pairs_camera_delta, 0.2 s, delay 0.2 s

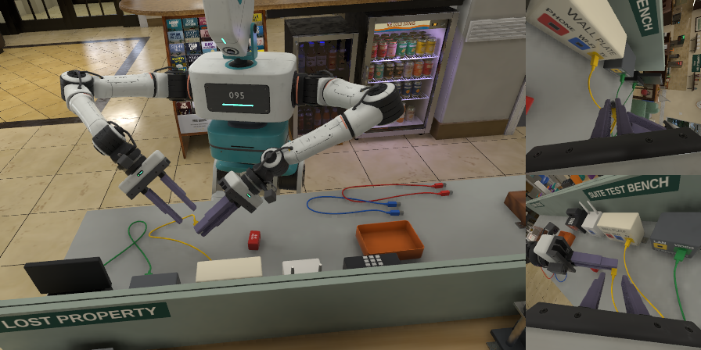R -204 98 955, 66 71 25, -73 68 4, 39. L -159 141 948, -73 68 4, -47 -46 -75, 11. Base. Camera 762, -5 -81 -59

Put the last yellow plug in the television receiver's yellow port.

R: position x=+16 y=+18 z=+6 rotation rx=+0.8 ry=-1.0 rz=+0.5 | L: position x=+0 y=+0 z=+0 grip=-11
